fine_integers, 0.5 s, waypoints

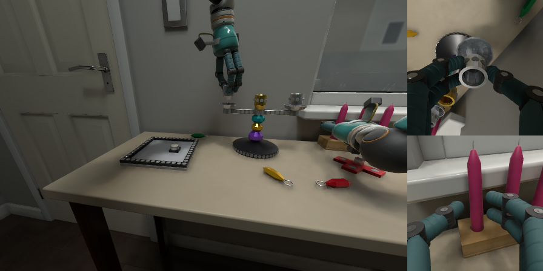R 671 -325 84, 95 -31 -7, -31 -95 0, 27, tips 0 -22 146, 12 21 147, -12 22 146. L 639 22 192, 6 -14 -99, 86 50 -2, 23, tips 0 20 145, 12 -20 147, -12 -20 146. Base. Head 10 20. Camera 189 16 201, 93 16 -34, 17 -98 0
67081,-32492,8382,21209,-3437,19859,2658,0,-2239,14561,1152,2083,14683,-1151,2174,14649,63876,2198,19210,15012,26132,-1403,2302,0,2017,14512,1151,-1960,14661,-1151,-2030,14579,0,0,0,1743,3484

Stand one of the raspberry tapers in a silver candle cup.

68492,-32978,8278,21230,-3440,19843,0,0,-1278,14560,1151,976,14692,-1152,1232,14652,63874,2308,17926,15005,26130,-1396,819,0,233,13812,1152,-384,14149,-1151,-663,14098,-2,1,0,1738,3484
